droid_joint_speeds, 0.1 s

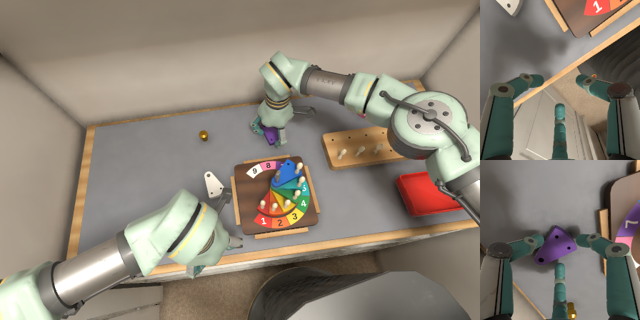R joints 93 -1 -115 40 -95 91 68, 642 -33 40, 0 0 -100, -54 84 0, 55, tips 0 -36 147, 31 18 146, -31 17 147. L joints 110 51 -107 132 -111 96 -57, 372 218 124, 0 -1 -100, -28 -96 1, 55, tips 0 35 147, 30 -18 146, -31 -18 146. Torso joints 298. Base. Camera 284 151 683, 43 -9 -90, -30 -95 -5

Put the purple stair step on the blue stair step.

[-0.01, 0.00, 0.00, 0.01, 0.00, -0.02, 0.02, 0.62, 0.000, 0.000, 0.000, 0.000, 0.000, 0.000, 0.000, 0.000, 0.000, 0.00, 0.00, 0.00, 0.00, 0.00, 0.00, 0.00, 0.62, 0.000, 0.000, 0.000, 0.000, 0.000, 0.000, 0.000, 0.000, 0.000, 0.000, 0.000, 0.000, 0.00]
